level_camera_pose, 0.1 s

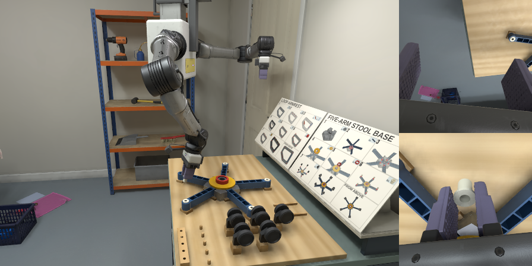R -48 471 944, -22 97 -8, -32 0 95, 22. L 352 94 1403, 0 100 0, -20 0 -98, 94. Base. Camera 1406, 0 29 96, 100 -1 0
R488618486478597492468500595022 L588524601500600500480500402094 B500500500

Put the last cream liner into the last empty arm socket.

R486618500474596491468500595000
